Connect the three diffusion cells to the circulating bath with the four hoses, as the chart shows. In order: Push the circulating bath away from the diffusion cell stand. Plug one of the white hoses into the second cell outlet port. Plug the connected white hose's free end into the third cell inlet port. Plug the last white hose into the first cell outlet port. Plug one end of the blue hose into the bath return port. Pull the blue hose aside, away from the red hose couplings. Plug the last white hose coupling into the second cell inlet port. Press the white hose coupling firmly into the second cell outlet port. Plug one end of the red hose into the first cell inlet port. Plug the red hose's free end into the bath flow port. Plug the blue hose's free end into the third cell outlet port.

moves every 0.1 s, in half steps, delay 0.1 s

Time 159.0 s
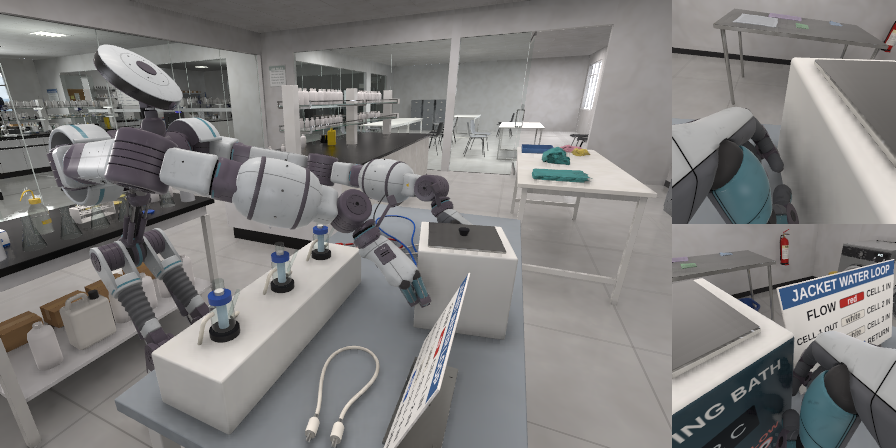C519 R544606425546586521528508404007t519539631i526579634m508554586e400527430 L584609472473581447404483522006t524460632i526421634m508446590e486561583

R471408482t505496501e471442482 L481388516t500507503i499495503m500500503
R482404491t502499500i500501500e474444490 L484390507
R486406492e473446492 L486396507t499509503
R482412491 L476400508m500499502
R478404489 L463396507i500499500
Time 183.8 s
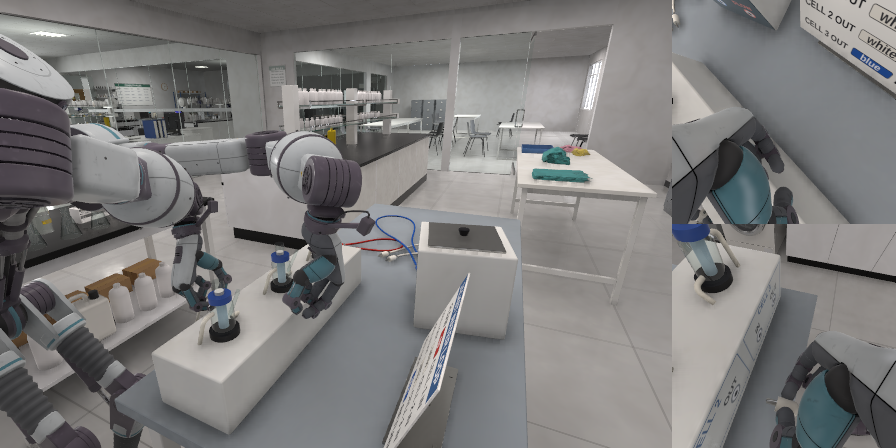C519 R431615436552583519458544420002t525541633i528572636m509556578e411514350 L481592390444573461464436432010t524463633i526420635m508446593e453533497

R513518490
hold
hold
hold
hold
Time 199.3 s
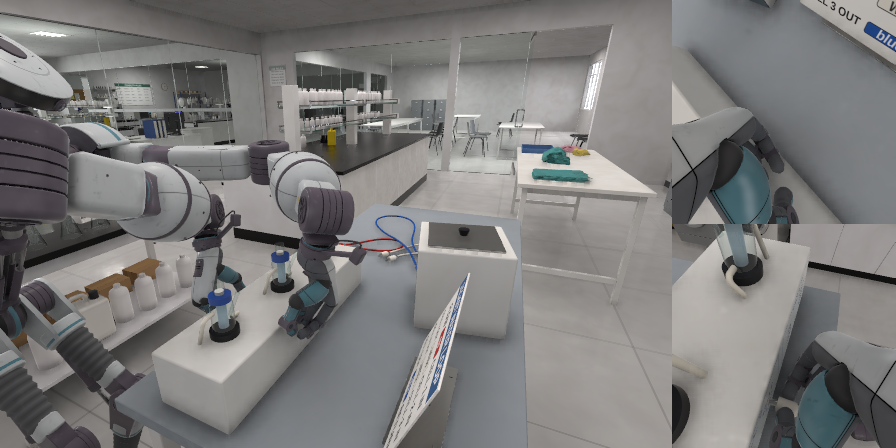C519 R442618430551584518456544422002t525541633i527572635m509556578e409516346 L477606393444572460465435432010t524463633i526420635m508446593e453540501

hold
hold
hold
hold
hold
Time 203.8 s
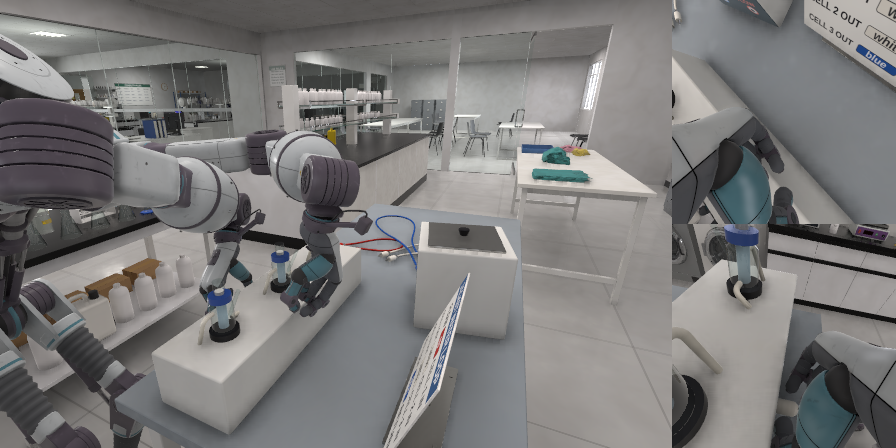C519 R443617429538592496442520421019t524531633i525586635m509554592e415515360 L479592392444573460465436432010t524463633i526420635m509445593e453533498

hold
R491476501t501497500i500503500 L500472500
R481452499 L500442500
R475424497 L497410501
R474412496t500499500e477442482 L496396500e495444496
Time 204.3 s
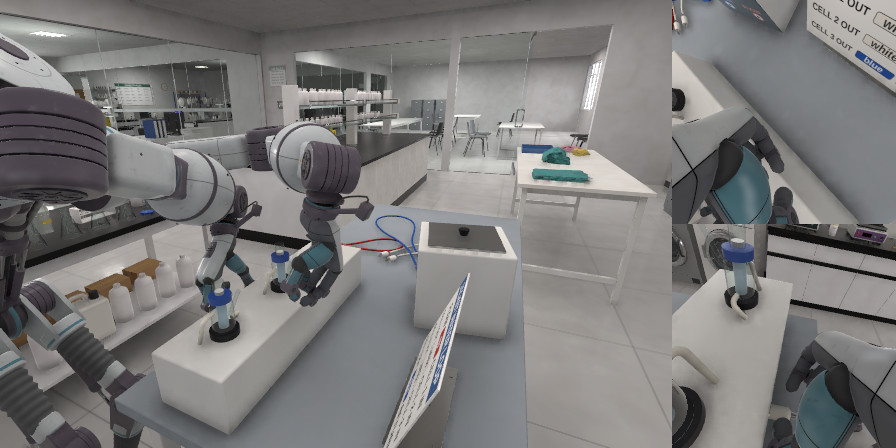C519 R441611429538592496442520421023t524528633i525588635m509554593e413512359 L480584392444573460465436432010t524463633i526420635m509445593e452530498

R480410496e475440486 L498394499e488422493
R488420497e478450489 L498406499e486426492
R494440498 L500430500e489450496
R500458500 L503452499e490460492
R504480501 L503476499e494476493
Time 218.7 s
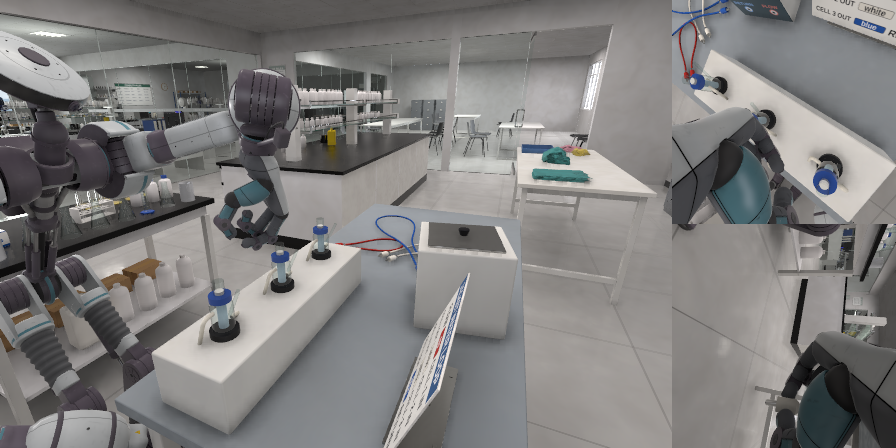C519 R419721442573560532458503591003t524539633i528571635m509554584e315618353 L453559399437573471453436440010t524463633i526420635m509445593e443511507

R409450512484498535500m500500496e545394434
R408450511483498536500e539404449
R411444512486498535500e533414459
R416436512487498533500m500502498e541410467
R425426509486498529500e546404471
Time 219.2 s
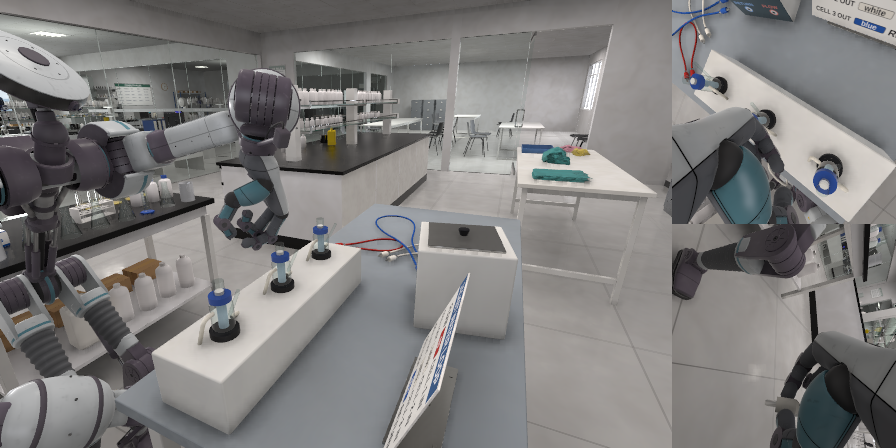C519 R398709445556580524457503590003t524539633i528571635m509554580e323597341 L453559399437573472453436440010t524463633i526420635m509445593e443511507

R441414509489498523500e540406475
R458404507493498517500e526416478
R472396506496498511500
R483392504
R488392504
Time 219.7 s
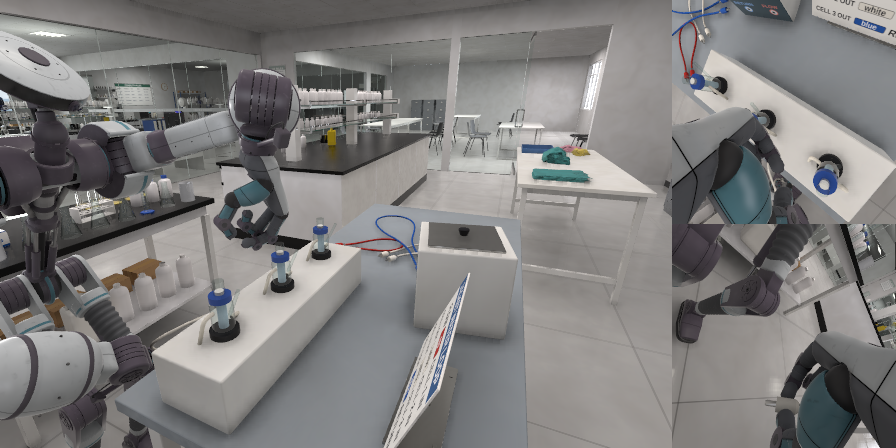C519 R384686447541589518457502590004t524539633i528571635m509556578e330574334 L453559399437573472453436440010t524463633i526420635m509445593e443511507

R491392505e487440480
R491392505e488438482
R492392503e487436484
R492396503e486438486
R492404503e485446488
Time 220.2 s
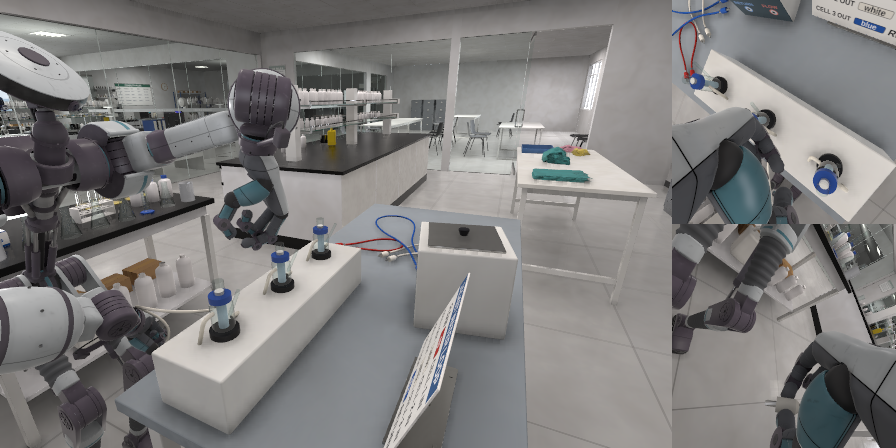C519 R381658448540590518457502590004t524539633i528571635m509556578e326557328 L453559399437573471453436440010t524463633i526420635m509445593e443511507

R492418503t503512495e485456490
R493438502e488466493
R497456503
R499476502
hold
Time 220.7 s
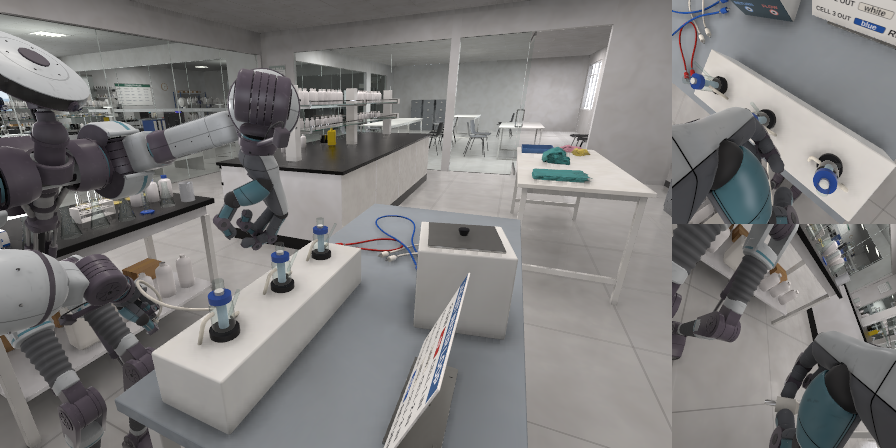C519 R379638449540590518457502590004t524539633i528571635m509556578e323546326 L453559399437573471453436440010t524463633i526420635m509445593e443511507

hold
hold
R512480509496500500500 L510502485500490500500
R526454517491498501500 L524506466500480500500
R542430514488496504500 L537512450499472497500
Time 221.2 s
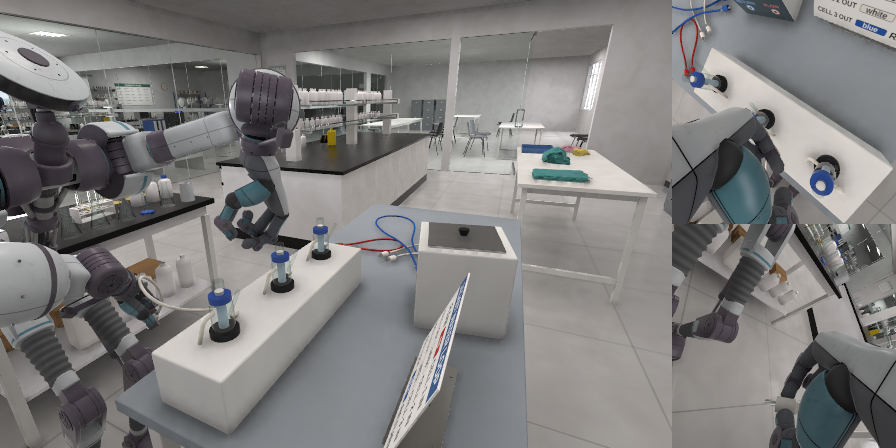C519 R381634450540590516456503590004t524539633i528571635m509556578e324545326 L454559397439573469456436438010t524463633i526420635m509445593e442511507

R551418503485496505500e551430524 L545516440499466497500
R553412495485492505500e547424527 L548516433499460497500
R554410493483486504500e544432526 L546518432500458500500
R555410492483480504500e547444529 L543530435500460500500
R555408492483476504500e545446533 L541544439500462500500
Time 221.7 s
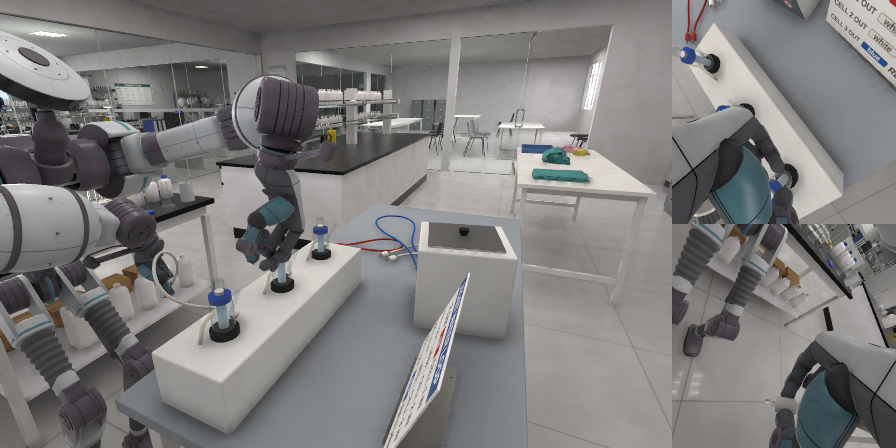C519 R394612450536593507449513585004t524539633i528571635m509556578e337528332 L467563380452573451478436427010t524463633i526420635m509445593e438514491

R552412493484472502500e543446534 L536570447498470499500
R552410495486468499500 L529584458499480497500
R541416499484466498500 L518596477
R533418504484464496500 L509586488499496497500
R518428514485464494500 L503572499
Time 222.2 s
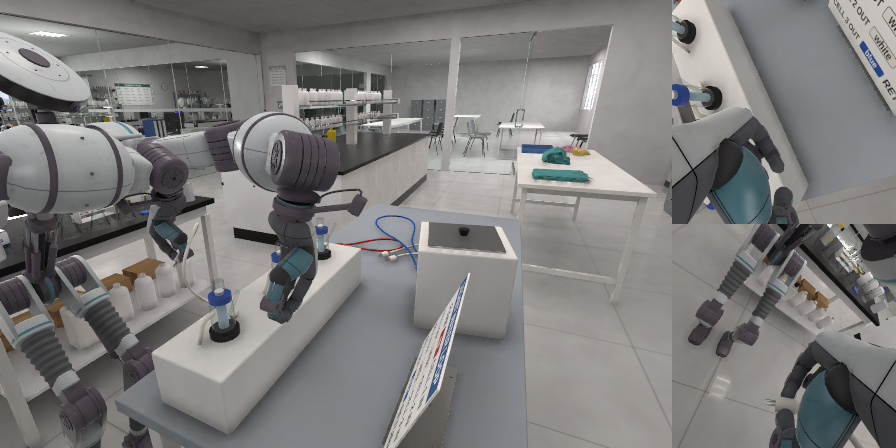C519 R407587449535594504426525563004t524539633i528571635m509556578e349512343 L475585369462573443491436424010t524463633i526420635m509445593e434528477

R510436519486464492500e530452538 L500550500
R502458505487464490500e518460526 L500524500
R501484487487464490500 L498508499500500500500
R502514467487466490500
R506532457487466490500 L501500498
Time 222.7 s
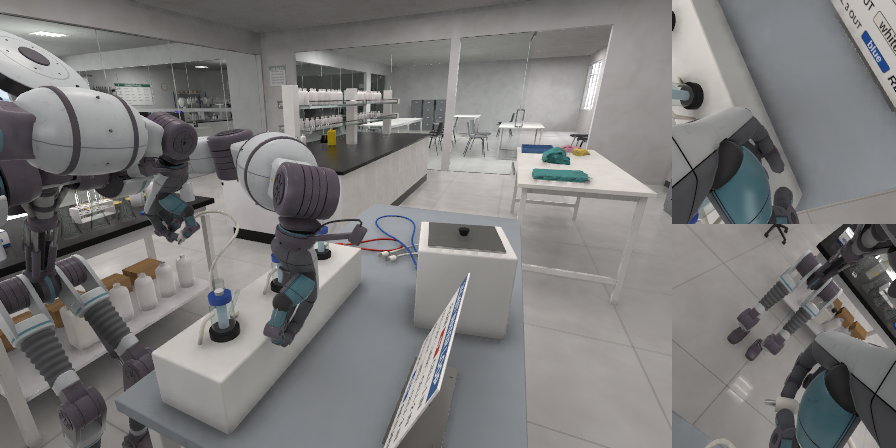C519 R408579448541591505413537532004t524539633i528571635m509556578e353505349 L474592369462573443491436424010t524463633i526420635m509445593e435531477

R507540455487466489500
R507538460487466489500
R506536462485466490500
R506536464485466490500e495502496
R506536464483466489500e495500496
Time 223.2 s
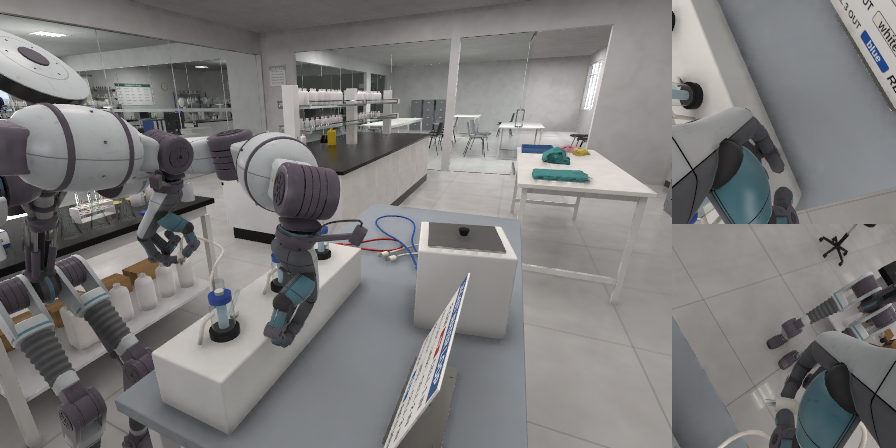C519 R410588438547588508411546502004t524539633i528571635m509556578e352509346 L475592369463573443491436424010t524463633i526420635m509445593e435531477

R506534462484468487500e491498494
R506534464483468489500
R505534465483468489500
R507534466483468489500
R509534467481468488500
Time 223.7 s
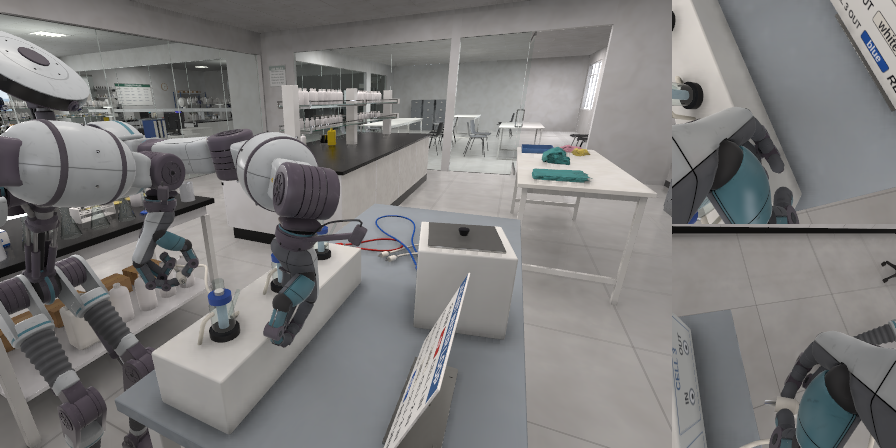C519 R412596429553584510421553469004t524539633i528571635m509556578e350509345 L475592369463573443491436424010t524463633i526420635m509445593e435531477

R508534469481468488500
R509534471481468488500
R511534472479470487500e499498497
R511534472478470489500e505500504
R515534474478470489500e507504505
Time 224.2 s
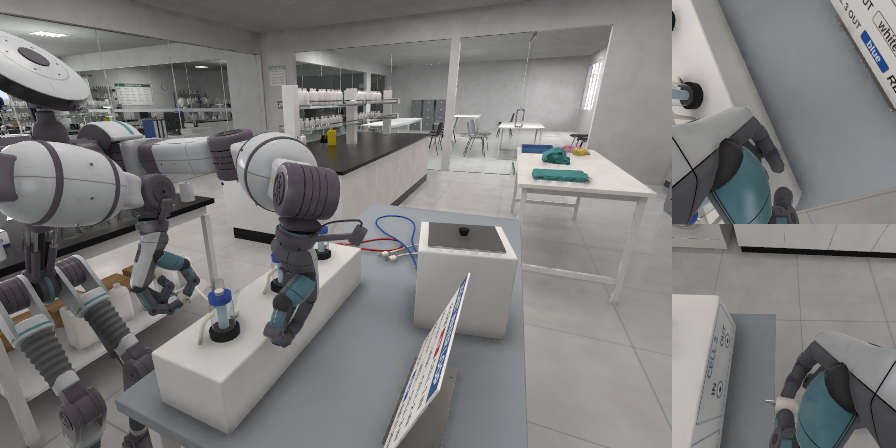C519 R415606420558580512442551437004t524539633i528571635m509556578e349511344 L474592369463573443491436424010t524463633i526420635m509445593e435531477

R516536476478472489500e510506506 L500500500
R517538479480476490500e511508504
R522538483484480492500e516514508
R523536485490488494500e516516508
R522530487t503512495
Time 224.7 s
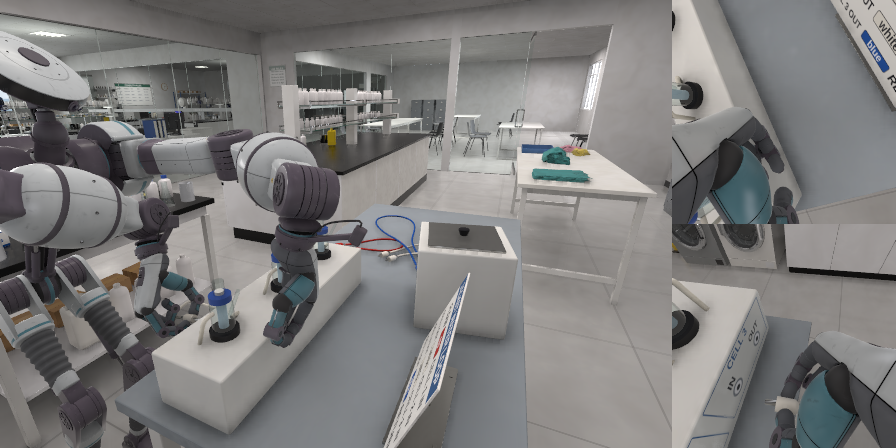C519 R420616415562578512461544419004t524539633i528571635m509556578e352514345 L475592369463573443491436424010t524463633i526420635m509445593e435531478

R512520492
hold
R500500500
hold
hold
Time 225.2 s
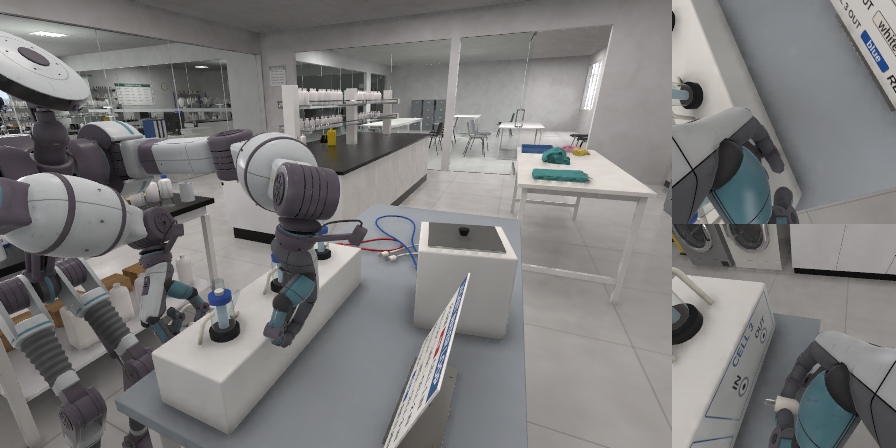C519 R422618414562578512461544419004t525539633i528571635m509556578e353515345 L474592369463573443491436424010t524463633i526420635m509445593e435531477

hold
R510502491501506503500 L499514497
R519502484504514506500 L497528497
R525504480504516506500 L496538494
R527504481502514505500 L496538494
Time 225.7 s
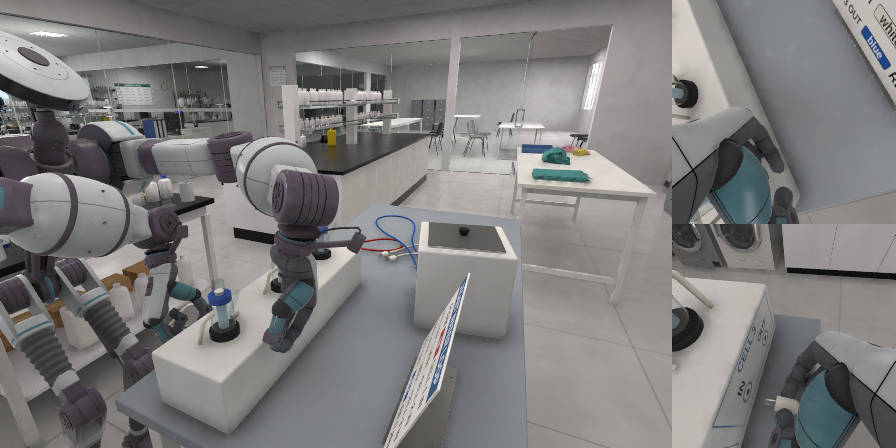C519 R424619411561579510455544422004t525539633i528571635m509556578e353516345 L474596369463573443491436424010t524463633i526420635m509445593e435532477

R521502485502510505500 L496538494
R516500491 L495534496
R511500494 L493526497
R509500495 L489520500
R509500495 L490512505
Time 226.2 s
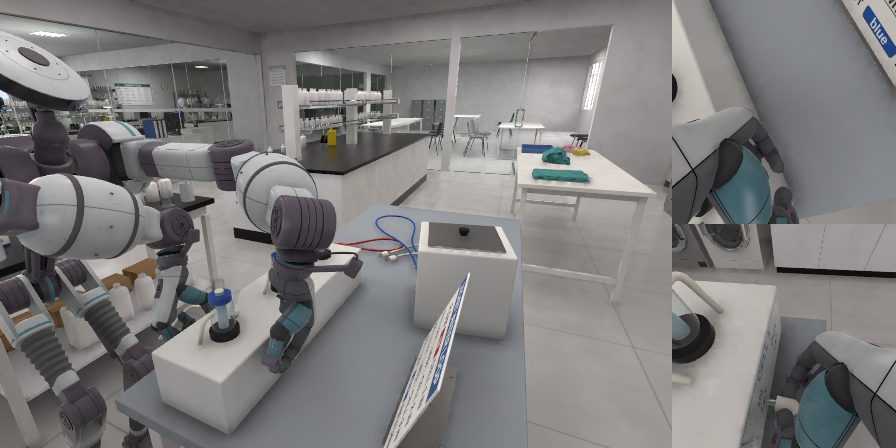C519 R429619408559580507449544426004t525539633i528571635m509556578e354517345 L473604367462573443491436424010t524463633i526420635m509445593e435537476

R510500495 L489506506
hold
hold
hold
hold
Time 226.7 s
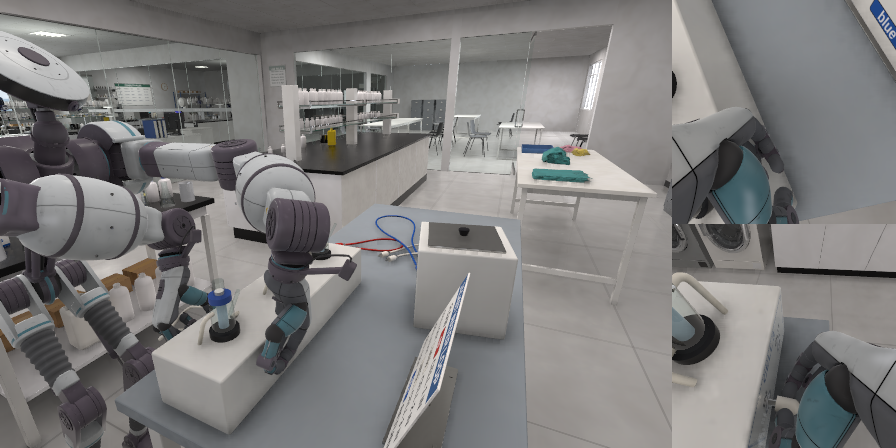C519 R430619407559580507449544426004t525539633i528571635m509556578e354518345 L471605368463573443491436424010t524463633i526420635m509445593e436538479

hold
R508496497497504501500e509488510 L497502501
R514494493496508505500t504518492i503483491m500499501 L492502503
R518494492494508509500t505525487i504477485 L491500505
R521496491492508510500t505526486 L493500506
